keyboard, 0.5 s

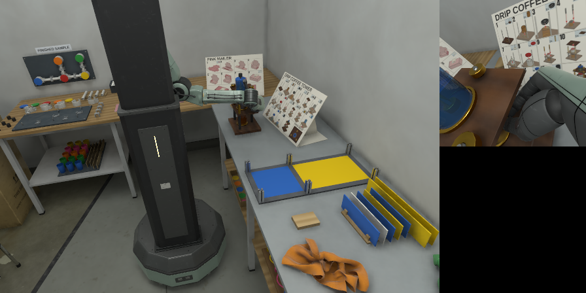R 111 726 1540, -46 55 69, 89 26 38, 0, tips 19 45 149, 22 68 150, 8 53 90, -13 48 80. Base. Camera 885, -4 54 84, 100 7 0

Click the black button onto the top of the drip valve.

> a2 w3
